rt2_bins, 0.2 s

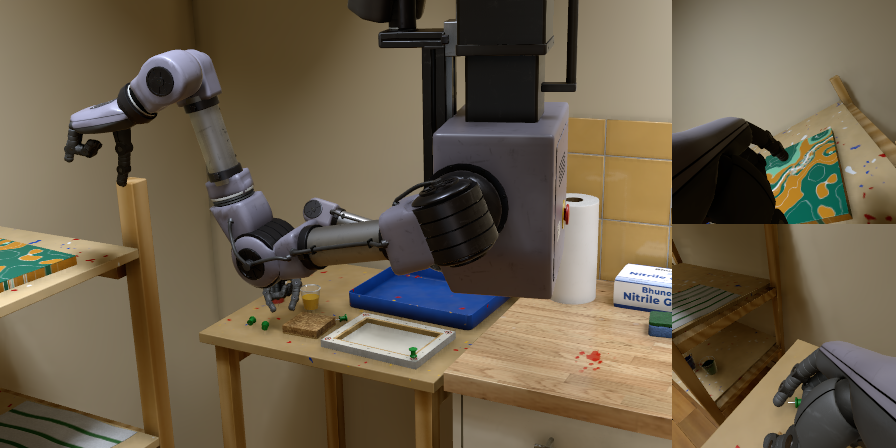R 553 -401 65, -18 55 -81, 98 8 -17, 15, tips 15 26 124, 22 67 126, 5 44 74, -11 40 66, -27 38 59. L 632 169 521, 34 -6 -94, -94 -4 -34, 59, tips 15 4 124, 25 -97 125, 5 -43 74, -11 -40 66, -27 -38 60. Base. Camera -187 1418 837, 30 -91 -29, -95 -30 -4

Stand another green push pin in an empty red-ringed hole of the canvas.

0 163 116 124 130 126 95 216 128 128 128 128 128 128 128 128 128 128 128 128 128 128 128 128 128 128 128 128 128 98 128 128 128 128 128 128 128 128 128 128 128 128 128 128 128 128 128 128
